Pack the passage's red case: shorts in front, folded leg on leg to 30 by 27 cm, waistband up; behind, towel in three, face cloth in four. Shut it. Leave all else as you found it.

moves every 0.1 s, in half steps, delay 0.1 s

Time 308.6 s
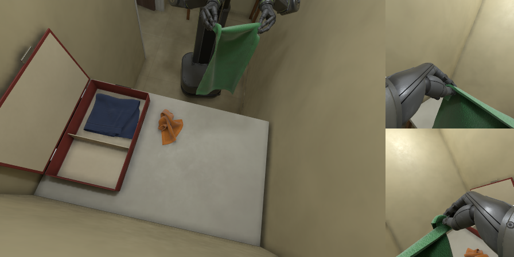C569 R537650424532521408414466463001t512532605i519544606m504546607r490538602l477540592e497690517 L587650426441537429432524569000t510464605i519456606m502456606r490462602l477460592e651677510

hold
hold
hold
hold
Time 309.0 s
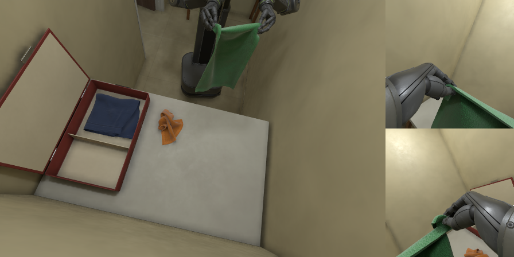C569 R536650424532521408414466463001t512532605i519544606m504546607r490538602l477540592e497690517 L587650426441537429432524569000t510464605i519456606m502456606r490462602l477460592e651677510

hold
hold
hold
hold
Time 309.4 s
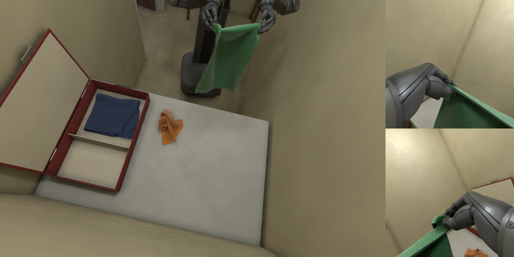C569 R536650424532521408414466463001t512532605i519544606m504546607r490538602l477540592e497690517 L587650426441537429432524569000t510464605i519456606m502456606r490462602l477460592e651677510

hold
hold
hold
hold
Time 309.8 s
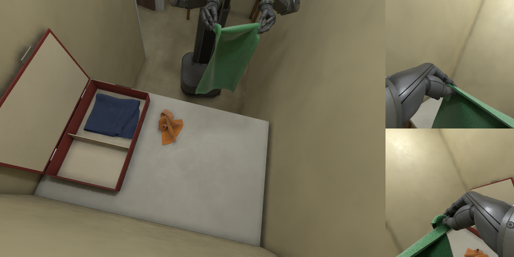C569 R536650424532521408414466463001t512532605i519544606m504546607r490538602l477540592e497690517 L587650426441537429432524569000t510464605i519456606m502456606r490462602l477460592e651677510

hold
hold
hold
hold
